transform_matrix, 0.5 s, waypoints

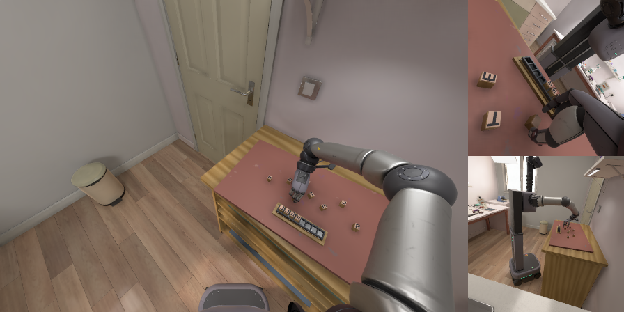R 446 -248 903, 0 0 -100, -89 46 0, 21, tips 13 16 104, 13 63 105, 5 36 62, -8 34 55. Base. Head 0 48. Camera 130 -2 1488, 67 0 -74, 0 -100 0
matrix: -0.464 -0.886 0.000 0.446 -0.886 0.464 0.002 -0.248 -0.002 0.000 -1.000 0.903; gripper: 0.021; thumb: 0.013 0.016 0.104; index: 0.013 0.063 0.105; middle: 0.005 0.036 0.062; ring: -0.008 0.034 0.055
base: 0.000 0.000 0.000
head: 0.000 0.837

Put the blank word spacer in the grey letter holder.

matrix: -0.470 -0.882 0.001 0.446 -0.882 0.470 0.002 -0.248 -0.002 0.000 -1.000 0.891; gripper: 0.009; thumb: 0.013 0.023 0.103; index: 0.013 0.053 0.105; middle: 0.005 0.037 0.061
